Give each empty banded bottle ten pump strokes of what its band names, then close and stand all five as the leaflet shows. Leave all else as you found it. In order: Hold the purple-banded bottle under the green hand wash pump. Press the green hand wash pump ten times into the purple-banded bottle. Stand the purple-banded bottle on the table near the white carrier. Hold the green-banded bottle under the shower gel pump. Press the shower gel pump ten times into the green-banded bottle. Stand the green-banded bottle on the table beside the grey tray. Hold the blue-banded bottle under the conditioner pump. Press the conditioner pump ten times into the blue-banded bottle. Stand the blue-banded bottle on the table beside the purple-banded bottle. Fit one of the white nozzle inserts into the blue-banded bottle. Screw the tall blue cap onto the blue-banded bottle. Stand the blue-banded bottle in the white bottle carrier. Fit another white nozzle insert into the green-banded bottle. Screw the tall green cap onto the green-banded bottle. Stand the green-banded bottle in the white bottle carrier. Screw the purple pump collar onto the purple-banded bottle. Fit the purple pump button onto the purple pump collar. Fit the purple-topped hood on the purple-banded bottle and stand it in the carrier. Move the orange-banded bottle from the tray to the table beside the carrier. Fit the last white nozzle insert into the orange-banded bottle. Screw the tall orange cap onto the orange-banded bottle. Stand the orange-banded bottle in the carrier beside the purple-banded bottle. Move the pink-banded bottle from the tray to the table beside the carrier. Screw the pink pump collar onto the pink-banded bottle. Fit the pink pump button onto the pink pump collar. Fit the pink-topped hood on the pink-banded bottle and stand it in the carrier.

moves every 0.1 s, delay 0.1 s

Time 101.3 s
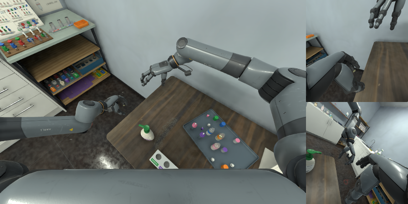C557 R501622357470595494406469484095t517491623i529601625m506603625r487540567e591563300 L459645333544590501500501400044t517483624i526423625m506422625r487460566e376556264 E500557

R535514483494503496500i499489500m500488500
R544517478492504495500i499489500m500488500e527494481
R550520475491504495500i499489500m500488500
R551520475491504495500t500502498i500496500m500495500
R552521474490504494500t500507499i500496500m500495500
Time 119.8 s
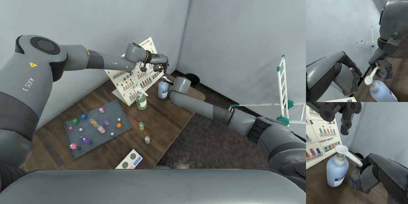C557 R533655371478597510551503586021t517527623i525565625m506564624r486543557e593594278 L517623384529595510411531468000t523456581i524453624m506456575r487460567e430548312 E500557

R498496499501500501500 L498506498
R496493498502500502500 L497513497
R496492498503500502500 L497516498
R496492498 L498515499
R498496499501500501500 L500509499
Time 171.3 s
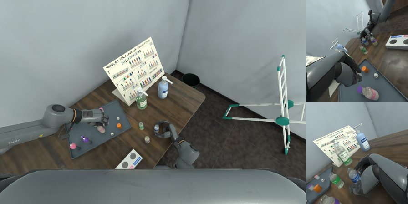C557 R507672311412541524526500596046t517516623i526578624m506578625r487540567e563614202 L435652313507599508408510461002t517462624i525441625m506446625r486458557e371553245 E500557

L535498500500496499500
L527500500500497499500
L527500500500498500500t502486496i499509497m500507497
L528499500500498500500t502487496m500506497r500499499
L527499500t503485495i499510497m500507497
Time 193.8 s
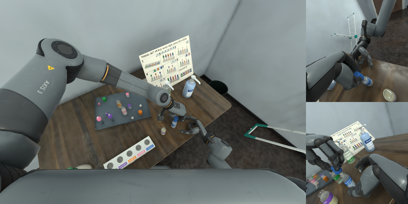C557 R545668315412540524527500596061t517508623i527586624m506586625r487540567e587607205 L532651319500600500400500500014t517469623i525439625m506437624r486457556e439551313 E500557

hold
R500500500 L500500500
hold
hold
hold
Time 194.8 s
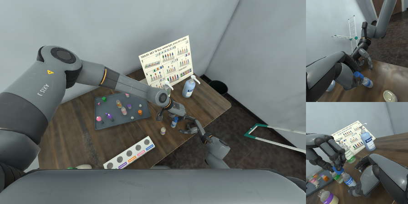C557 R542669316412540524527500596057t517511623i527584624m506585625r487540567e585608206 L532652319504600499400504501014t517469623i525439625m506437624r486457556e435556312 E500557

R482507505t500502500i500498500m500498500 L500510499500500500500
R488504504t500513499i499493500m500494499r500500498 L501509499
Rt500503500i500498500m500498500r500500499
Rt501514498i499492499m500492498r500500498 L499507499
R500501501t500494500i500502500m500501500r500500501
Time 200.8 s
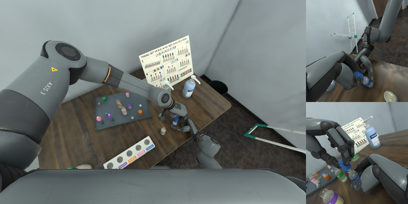C557 R534672319412540524527500596022t516526623i525564625m506564624r487542557e581611209 L533652319500600499400500501014t517469623i525440624m506437624r486457556e440552313 E500557

hold
hold
hold
hold
L501500500501500501500
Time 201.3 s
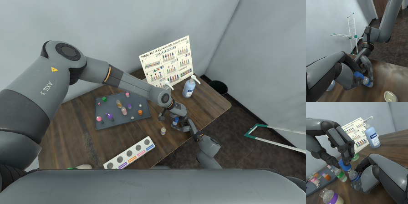C557 R534672319412540524527500596022t516526623i525564625m506564624r487542557e581611209 L533652319500600499400500501014t517469623i525440624m506437624r486457556e440552313 E500557

L501501500501500502500
L501505500
L500510500
L499511500
L499509500
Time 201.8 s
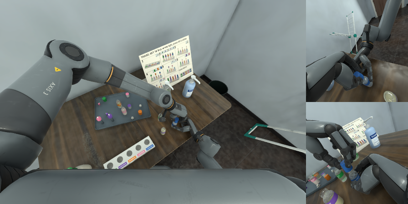C557 R534672319412540524527500596022t516526623i525564625m506564624r487542557e581611209 L533655319498600500400498501014t517469623i525440624m506437624r486457556e442552313 E500557

L500505500
hold
hold
hold
L500501500
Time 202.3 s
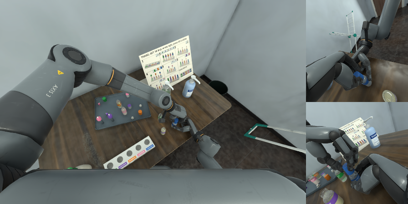C557 R534672319412540524527500596022t516526623i525564625m506564624r487542557e581612209 L533657319498600500400498501014t517469623i525440624m506437624r486457556e442554313 E500557

L500502500500502500500
L500502500500513500500
L499502500500525500500
L498502500500537500500
L498502500500547500500
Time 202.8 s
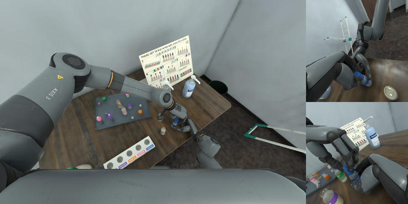C557 R534672319412540524527500596022t516526623i525564625m506564624r487542557e581612209 L533657319498600501402498520014t517469623i525440624m506437624r486457556e440561312 E500557

L498502500499550500500
L499502500499549500500
L499501500500542500500
L499501500500532500500
L499501500500518501500
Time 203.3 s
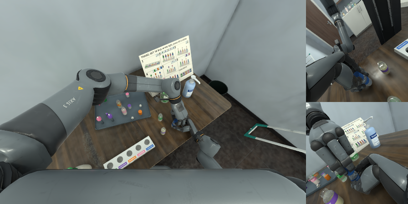C557 R534672319412540524527500596022t516525623i525563625m506564624r487542557e581612209 L532657319500600502452498588014t517469623i525440624m506437624r486457556e455570308 E500557

L500501500500506501500
hold
hold
hold
hold
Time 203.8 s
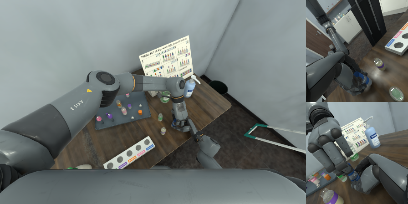C557 R534672319412540524527500596022t516525623i525563625m506563624r487542557e581612209 L532657319500600502466498594014t517469623i525440624m506437624r486457556e460571307 E500557

hold
hold
hold
hold
L500501501
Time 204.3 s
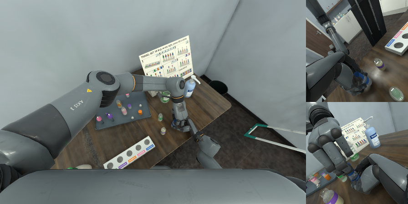C557 R534672319412540524527500596022t516525623i525563625m506563624r487542557e581612209 L532657319500600502466498594014t517469623i525440624m506437624r486457556e460571307 E500557

L500501502t503474490i499512496m500512495
L500501502t501491498i500504499m500504499
Lt500501500i500499500m500499500
Lt500501500
Lt500501500i500499500m500498500
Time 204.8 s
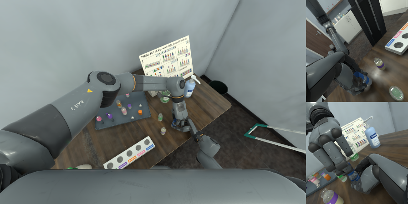C557 R534672319412540524527500596022t516525623i525563625m506563624r487542557e581612209 L533657320500600502466498594016t517470624i525438625m506436624r486457556e461571307 E500557

Lt500502500i500498500m500498500
Lt500505500i501494500m500495500r500501502
Lt500509500i501489500m500490500r500501505
Lt500506500i501491500m500492500r500502506
Li500496500m500497500r500502506
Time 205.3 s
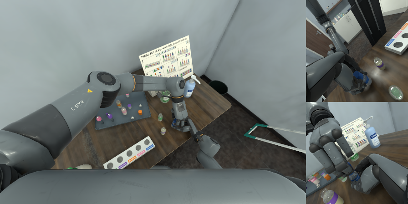C557 R534672319412540524527500596022t516525623i525563625m506563624r487542557e581611209 L532657320500600502466498594029t517476624i525431625m506430624r487458559e461571307 E500557

L500500500500498500500m500501500r500501505
L500500499500488500500
L500500499500475500500r500500502
L500500499500462500500r500500501
L501500499500453500500
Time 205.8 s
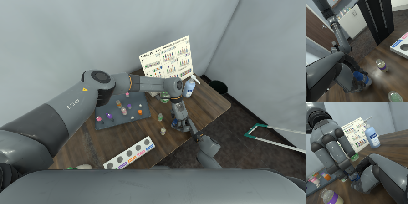C557 R534672319412540524527500596022t516525623i525563625m506563624r487542557e581611209 L532657319499600502449498586036t517479623i526427625m506427624r487460566e455570308 E500557

L502500499500450499500
L502500499501450499500
L503499499501451500500e497458510
L505498498500453499500
Re500500500 L505499498500455499500e562428502
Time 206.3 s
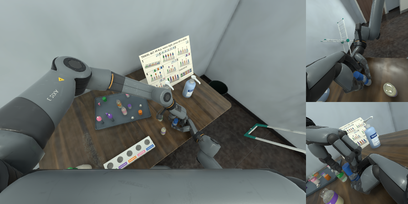C557 R534672319412541524527500596022t516525623i525563625m506563624r487542557e582611209 L534657319497600501401497511036t517479623i526427625m506427624r487460566e442559312 E500557

L502499500500456500500e579434488
L496501507501458501500t500499500i500501500
L498500506502464500500t501490498i500505499m500504499r500500499e544480483
L498500502502475501500t500498500i500502500m500502500r500500501e523492490
L498501500t500497500i500504500m500504500r500500501
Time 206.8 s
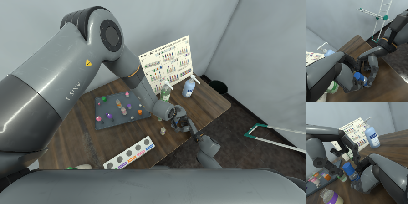C557 R534672319412540524526500596022t516525623i525563625m506563624r487542557e581611209 L534657319499600498423498437032t517477623i526429624m506428624r487460566e471532308 E500557

L500501500500498500500t500504501i500503501m500504501
L501501499500500500500i500504500m500504500
L501500499i500505500m500505500
L501500499i499506500m500505500
Lm500505500
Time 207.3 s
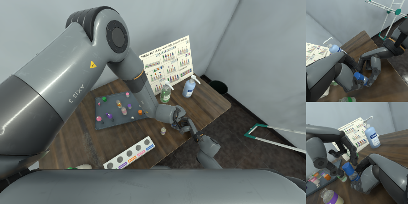C557 R534672319412540524527500596022t516525623i525563625m506563624r487542557e581611209 L534657319498600499429498430027t517478624i525435625m506434624r487460567e474531306 E500557

Li499506500m500505500
Li499506500m500505500
Li499506500m500501500
Li499507500m500499500
Lt501486497i499506497m500506497r500500499
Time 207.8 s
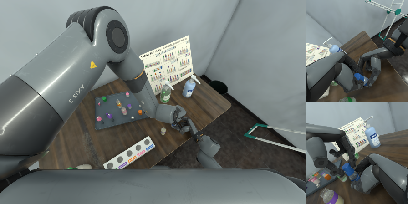C557 R534672319412540524526500596022t516525623i525563625m506563624r487542557e581611209 L534657319498600499429498430020t517478624i524443625m506440625r487460567e474531306 E500557

Lt502473493i499512494m500513495r500500497
Lt503468489i499514492m500515493
L500500499500507500500t502476493i499512495m500512494r500500497
L500500499500519500500t502476492i499513494m500515493r500500497e469512513
L499500499499532500500t502474491i499514494r500500497
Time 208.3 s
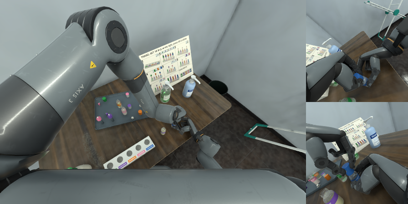C557 R534672319412540524526500596022t516525623i525563625m506563624r487542557e581611209 L534657319498600499426498433013t517473623i524446624m506441625r487460564e473532307 E500557

L498500499499542500500t502471489i499516493m500517492r500500497
L497500500499548500500t503468488i499517493m500519491r500500497
L495501501499551500500t503466486i499517492m500519490
L494501503500551500500r500499498
L495501503499551499500r500499498
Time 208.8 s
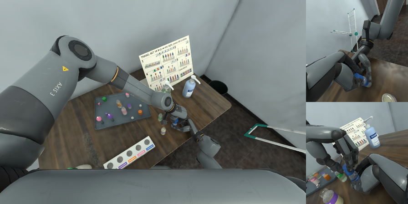C557 R534672319412541524527500596022t516525623i525563625m506563624r487542557e582611209 L534657318497600501400497506013t518473623i524446624m506442625r487460559e445553313 E500557

L497501503499551500500
L498501503499550500500
L499500503499546500500r500499499
Rt504538485i498477492m500481492r500501500 L499500503500537500500
L500500503500525500500t501482495i499509496m500510495
